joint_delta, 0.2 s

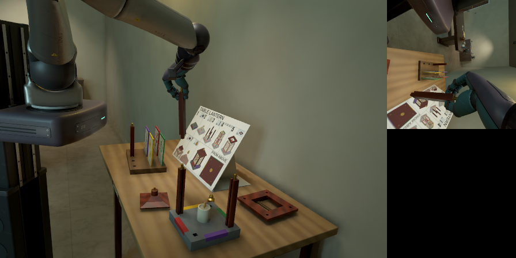R joints 55 60 89 113 -10 58 -134, 386 189 1180, 28 57 -78, -90 44 0, 13, tips 15 31 125, 25 58 126, 6 60 125, -10 43 56, -22 42 51. Torso joints 833. Base. Camera 507 -671 1294, -8 96 -26, 99 10 7

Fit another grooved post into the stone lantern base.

R600506492479500543471488t503517495i497489496m500494497r500500500l500500500 B500500500
